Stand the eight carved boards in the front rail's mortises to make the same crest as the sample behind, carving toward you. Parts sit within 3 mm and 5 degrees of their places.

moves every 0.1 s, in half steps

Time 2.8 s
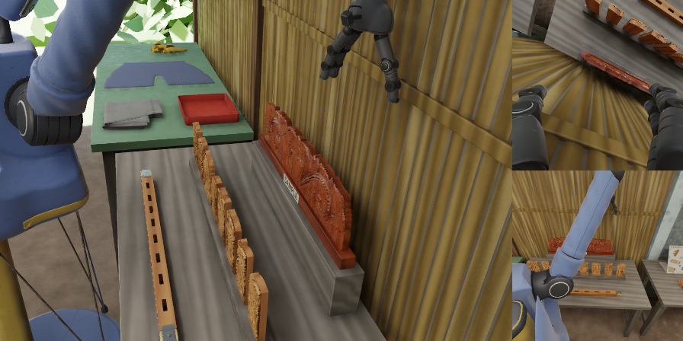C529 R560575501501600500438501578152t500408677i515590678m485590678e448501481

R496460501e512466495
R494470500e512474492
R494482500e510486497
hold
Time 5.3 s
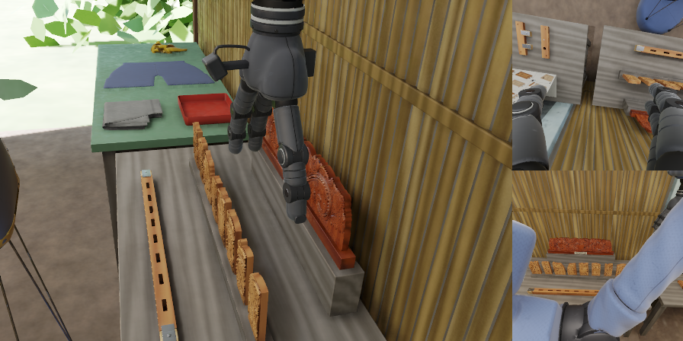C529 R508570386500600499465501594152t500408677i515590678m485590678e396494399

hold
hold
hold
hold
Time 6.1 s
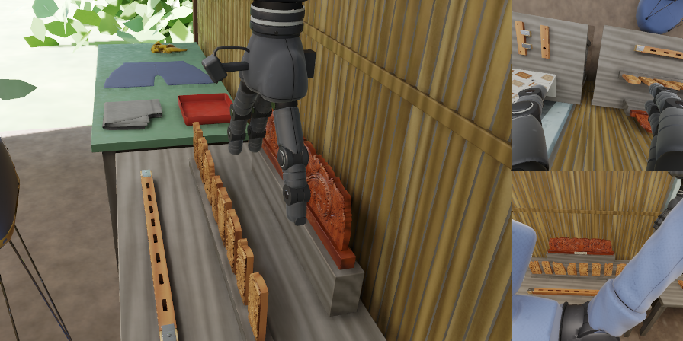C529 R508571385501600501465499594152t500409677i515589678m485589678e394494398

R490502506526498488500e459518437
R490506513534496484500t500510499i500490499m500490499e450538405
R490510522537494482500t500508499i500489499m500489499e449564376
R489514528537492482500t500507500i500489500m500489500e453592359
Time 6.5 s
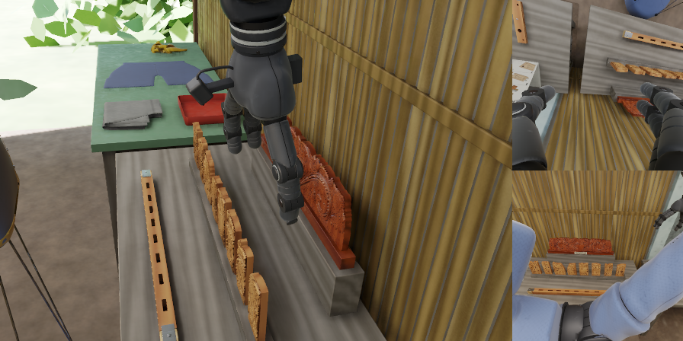C529 R507572387509598519462486591132t500422677i515576678m485576678e383500381

R490516535536492480500t500506500i500488500m500488500e457612355
R490518540536492480500t500506500i500487500m500487500e461626362
R485520547534490479500t500507500i500488500m500488500
R485522550531490478500t500508500i500488500m500488500
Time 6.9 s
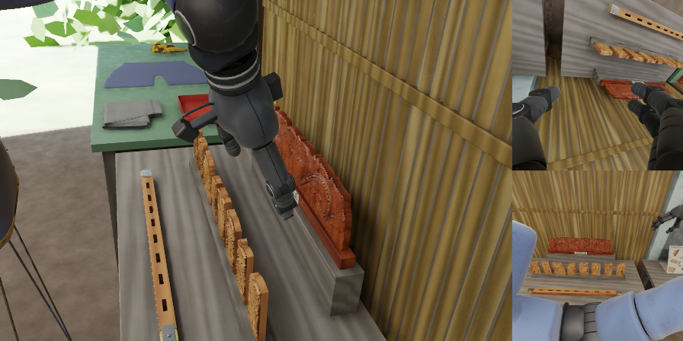C529 R506577396521586545453468582105t500431677i515559678m485559678e374524353

R486522551527490479500t500509500i500488500m500488500
R488522550524490482500t500509500i500488500m500488500
R489522549521490485500t500509500i500488500m500488500
R490520543517492486500t500509500i500488500m500488500e510620450
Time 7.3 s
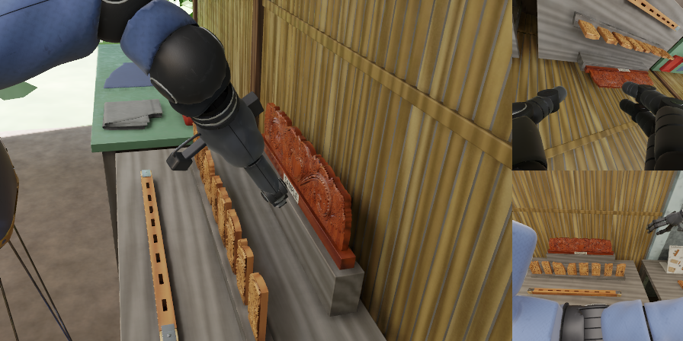C529 R504582406528574561443462573082t500441677i515546678m485546678e371550336

R489516539512494487500t500510500i500488500m500488500e516608463
R489512536509494489500t500511500i500495500m500495500e516592473
R490514535508494491500t500512500i500495500m500495500e514578480
R490514535508494491500t500512500i500496500m500496500e507572481
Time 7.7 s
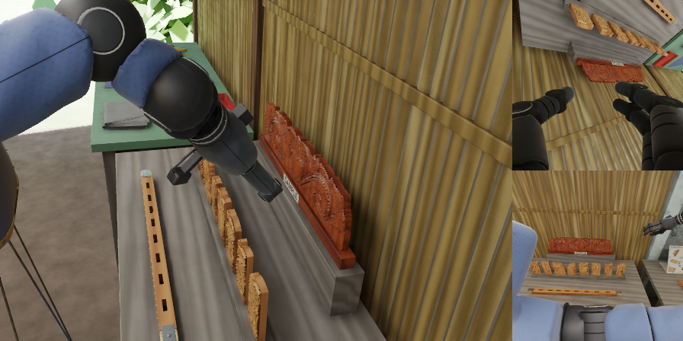C529 R503586414532567567436462567060t500454677i515536678m485536678e374570330

R489516536508494491500t500512500
R488518542507492489500t500505499i500495499m500495499
R489520549505492488500t500503500i500499500m500499500
R487522553505492488500t500505499i500496499m500496499
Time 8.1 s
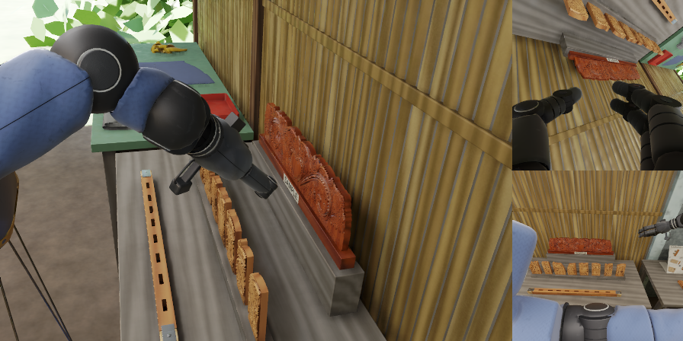C529 R501590422533561572430464562045t500464676i515531678m485531678e375581327

R486522554507492486500t500502500i500501500m500501500
R483530570504490483500t500504500i500497500m500497500
R480540591502488480500t500500501i500502501m500502501
R478548603496486480500
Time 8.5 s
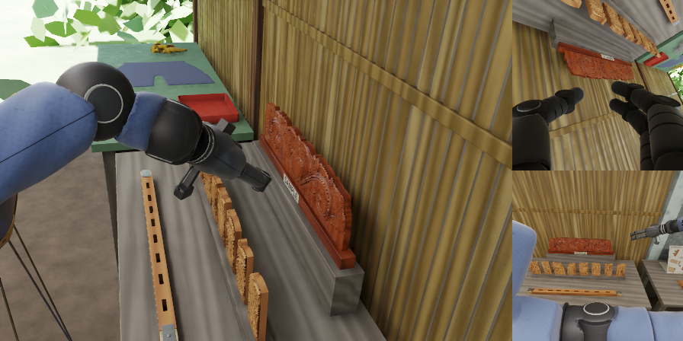C529 R499597437535556576422472556040t500467676i515530678m485530678e373586326

R479548605493486480500t500499500
R479546605489486481500
R478544606486486483500
R480540599484486487500
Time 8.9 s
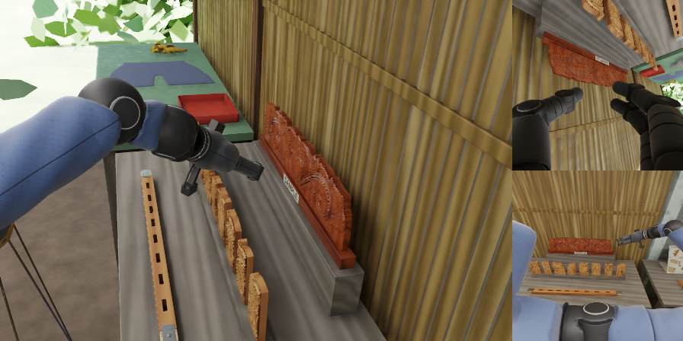C529 R495608459534557575414487550043t500466676i515532678m485532678e384593329

R483534588482488489500
R484530580482488492500
R483528575481488493500e610578558
R484526574481488493500
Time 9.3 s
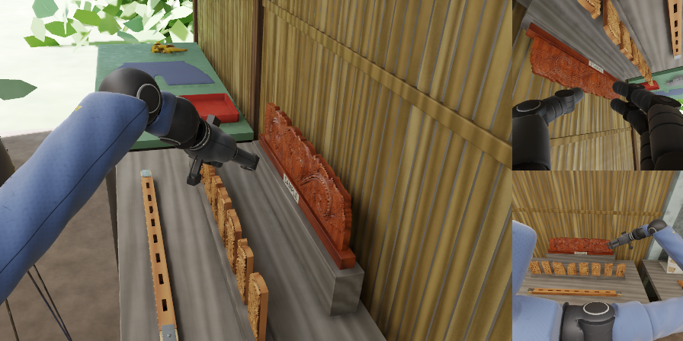C529 R492616476532564570410498543043t500466676i515532678m485532678e408611339

R484526574479490494500
R484528574478490495500
R486528576478488495500
R486526573479488497500e584500576
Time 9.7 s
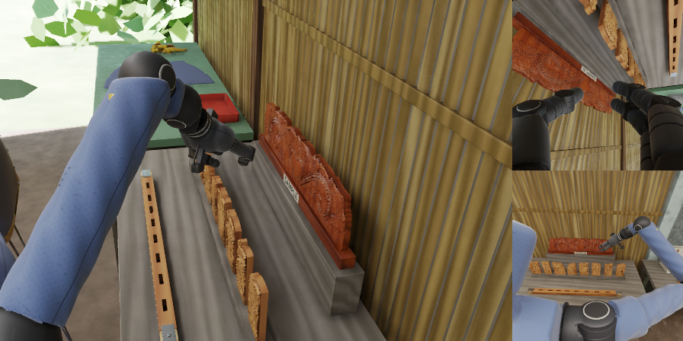C529 R490622491529572563406507535043t500466676i515532678m485532678e431620356

R487522561480490498500e556470550
R488518550483492499500e540450534
R486518549484490500500e536452533
R488514550484490500500
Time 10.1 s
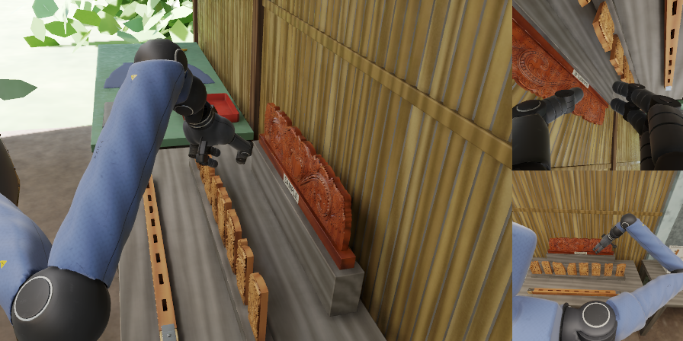C529 R488628502525579556404512526043t500466676i515532678m485532678e442612366

R489518557483490499500e538444541
R488526560482490500500e536436545
R488524560482488500500e536434551
R485530568479486500500e545438567
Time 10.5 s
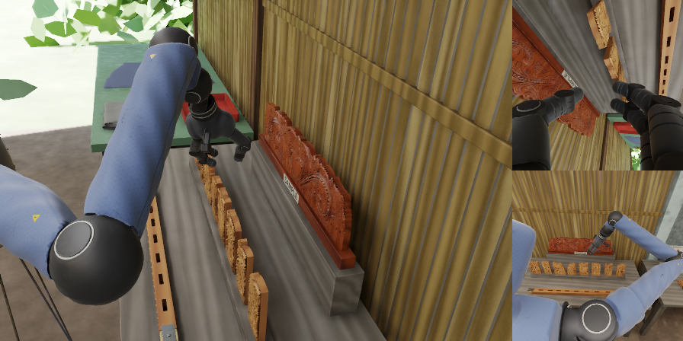C529 R486633514521586547403514517043t500466676i515532678m485532678e452599377

R484532580474484501500e554426593
R482540589471482503500e556416615
R481546595471480503500e550410626
R480546594471480503500e540404629
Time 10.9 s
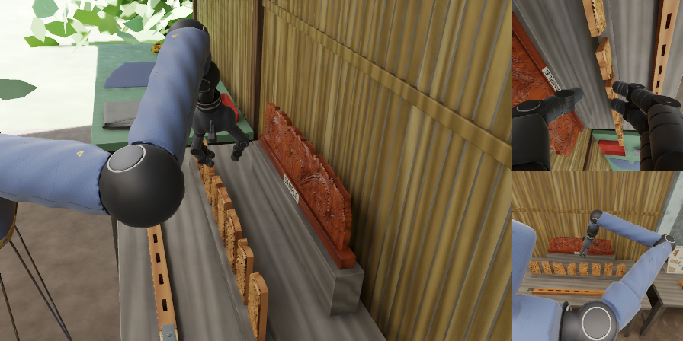C529 R483642532514594532401514501043t500466676i515532678m485532678e463582401

R480548591471480503500e532406636
R482548587473480505500e525418639
R485552587474480507500e525450649
R483554588475480508500
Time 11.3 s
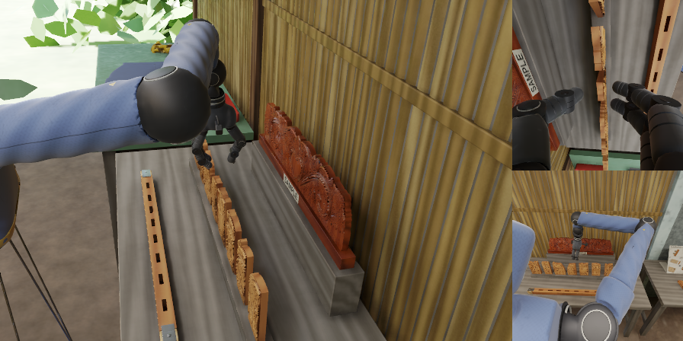C529 R480652547507598516401509486043t500466676i515532678m485532678e469565431

R484552582478482508500e520494643
R487540564481486506500e505480617
R490524540487490503500e495472578
R492508518
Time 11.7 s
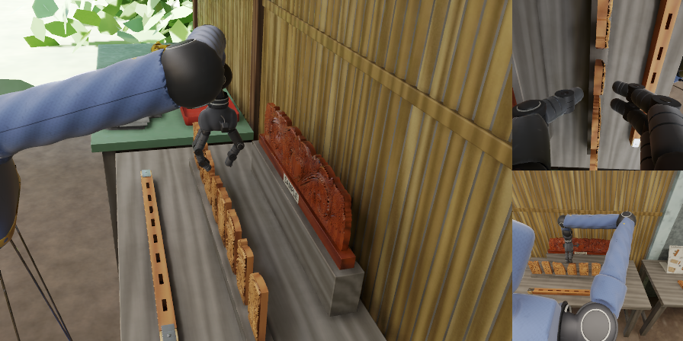C529 R478663563500600500404500473043t500466676i515532678m485532678e471560456

hold
hold
hold
hold
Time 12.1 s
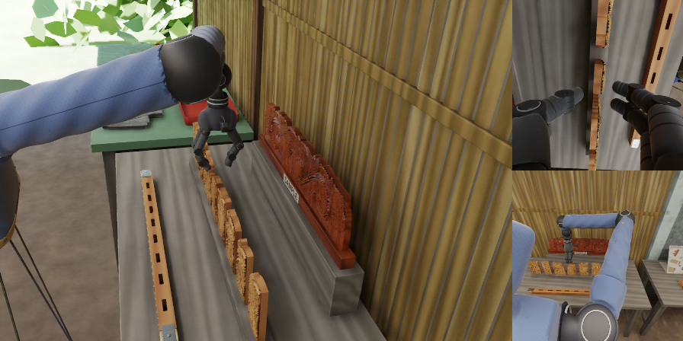C529 R478663563500600500404500473043t500466676i515532678m485532678e471560457

hold
R495496504
R494496502
hold
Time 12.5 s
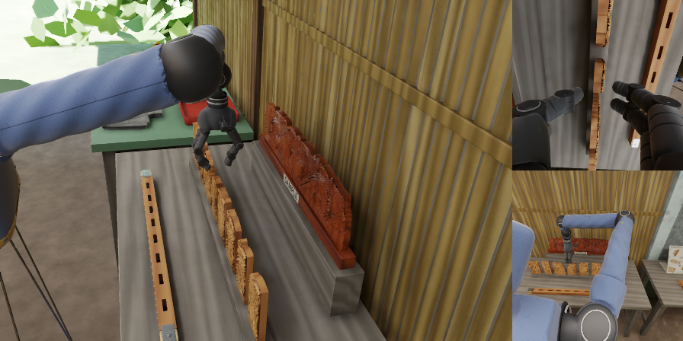C529 R478663564500600500404500473043t500466676i515532678m485532678e471560458

hold
hold
R497518500i500499500m500499500e498496501
R497542500t500507499i500494499m500494499e495486507
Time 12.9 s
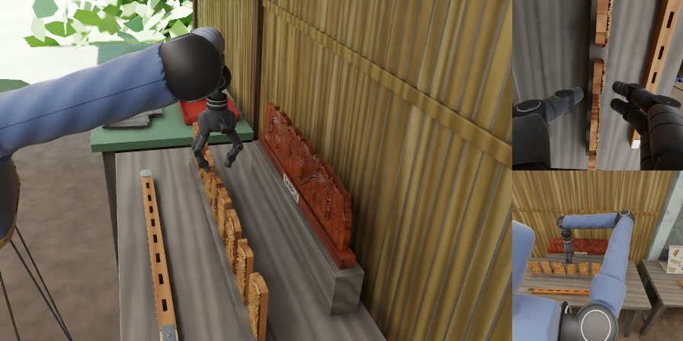C529 R477666564500600500404500473043t500466676i515532678m485532678e471559458

R496566498t500503500i500496500m500496500e493482514
R497574500t500505499i500495499m500495499e502504511
R497566500t500511497i500490498m500490498e509526508
R497548500t500504500i500495500m500495500
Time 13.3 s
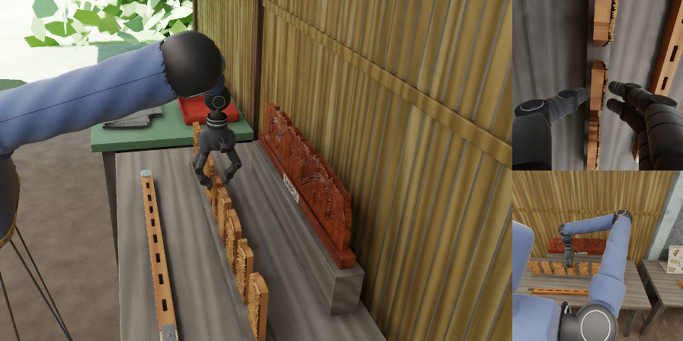C529 R477680563500600500404500473025t500475675i515524677m485524677e471559461

R498522501
R497504500t500500502i500498501m500498501
Rt500502501i500496500m500496500
Rt500503500i500496500m500496500
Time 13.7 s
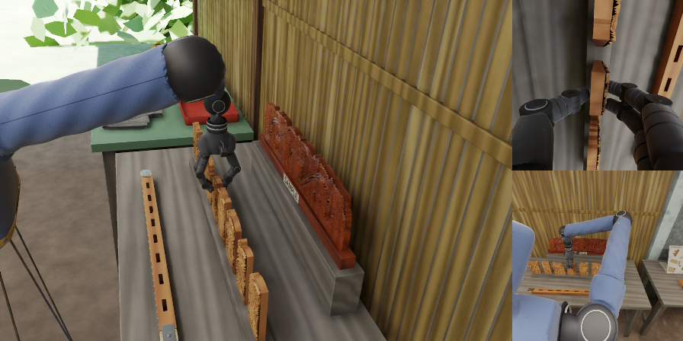C529 R477682563500600500404500473021t500477676i515520678m485520678e471561461

Rt500504500i500496500m500496500
Rt500504500i500496500m500496500
Rt500499500i500496500m500496500
Rt500506498i500495498m500495498
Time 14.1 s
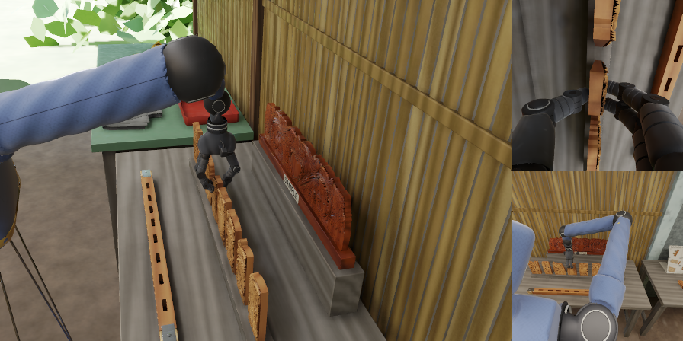C529 R477682563500600500404500473017t500478677i515518678m485518678e471561461

Rt500515494i500489496m500489496
Rt500525489i500484493m500484493
hold
Ri500483493m500483493
Ri500482493
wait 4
R497496500
hold
hold
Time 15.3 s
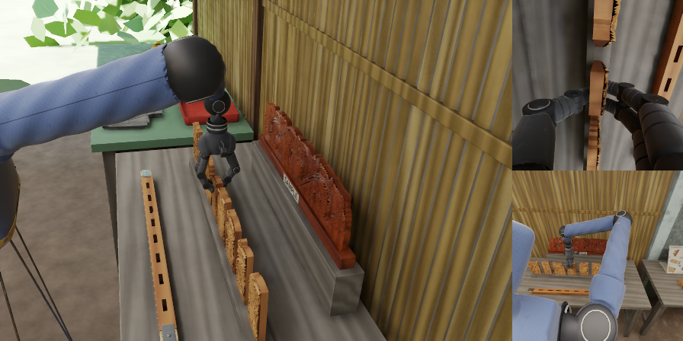C529 R477682563500600500404500473014t500480676i515517678m485517678e471561461

hold
R498474501
R497454500
R490442498e482450494
